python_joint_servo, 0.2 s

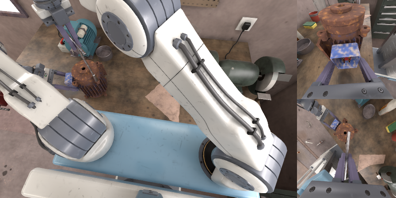R joints -61 49 44 -1 87 -168, 552 292 376, 1 0 -100, 76 -65 0, 8. L joints 63 75 74 34 78 21, 563 438 88, 23 -77 -60, -96 -28 0, 62. Torso joints 904. Camera 222 -9 726, 43 8 -90, 16 -99 -1
right.servo_j([-1.070, 0.853, 0.770, -0.010, 1.525, -2.941])
right.gripper.move(0.008)
left.servo_j([1.106, 1.304, 1.300, 0.600, 1.366, 0.366])
left.gripper.move(0.062)
torso.move(0.904)

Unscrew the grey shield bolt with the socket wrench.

right.servo_j([-1.069, 0.846, 0.780, -0.009, 1.520, -2.941])
right.gripper.move(0.048)
left.servo_j([1.102, 1.305, 1.293, 0.590, 1.374, 0.366])
left.gripper.move(0.051)
